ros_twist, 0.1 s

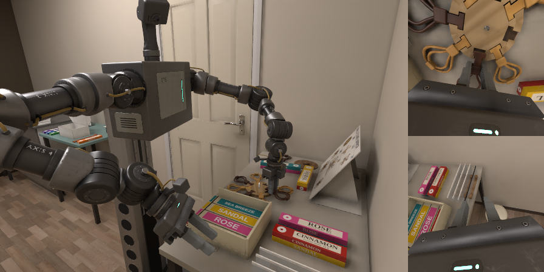R 434 -417 1049, 76 14 -64, 18 -98 0, 36. L 529 145 875, 0 0 -100, 51 86 0, 21. Base. Camera 584 -794 1423, -36 88 -30, 93 37 -4

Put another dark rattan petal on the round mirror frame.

right_twist: {linear: {x: 0.000, y: 0.000, z: 0.000}, angular: {x: 0.00, y: 0.00, z: 0.00}}
right_gripper: {position: 0.036}
left_twist: {linear: {x: 0.000, y: 0.001, z: -0.023}, angular: {x: 0.00, y: 0.00, z: 0.00}}
left_gripper: {position: 0.014}
cmd_vel: {linear: {x: 0.000, y: 0.000}, angular: {z: 0.00}}
